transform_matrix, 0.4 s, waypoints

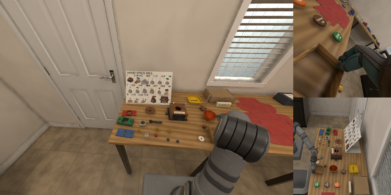R 362 -328 41, 1 0 -100, -18 -98 0, 0, tips 13 33 104, 20 43 106, 6 44 104. Base. Camera 25 164 630, 78 5 -63, 6 -100 0
matrix: 0.983 -0.183 0.006 0.362 -0.183 -0.983 -0.001 -0.328 0.006 -0.001 -1.000 0.041; gripper: 0.000; thumb: 0.013 0.033 0.104; index: 0.020 0.043 0.106; middle: 0.006 0.044 0.104
base: 0.000 0.000 0.000

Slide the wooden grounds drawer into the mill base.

matrix: 0.983 -0.182 0.006 0.362 -0.182 -0.983 0.000 -0.328 0.006 -0.001 -1.000 0.049; thumb: 0.019 0.071 0.077; index: 0.013 0.021 0.093; middle: 0.003 0.026 0.093
